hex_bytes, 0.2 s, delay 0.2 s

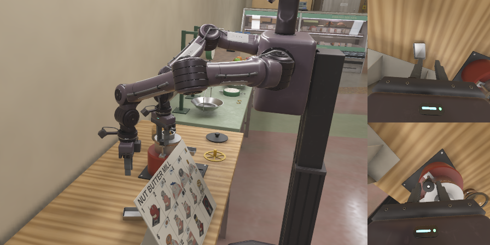R -70 592 1272, 0 100 0, -65 0 76, 38. L -180 606 1046, 0 100 0, 1 0 100, 30. Base. Camera 780, 1 37 93, 100 -3 0

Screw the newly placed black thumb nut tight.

8057F680380180226CA79800800800800800800B91800800800
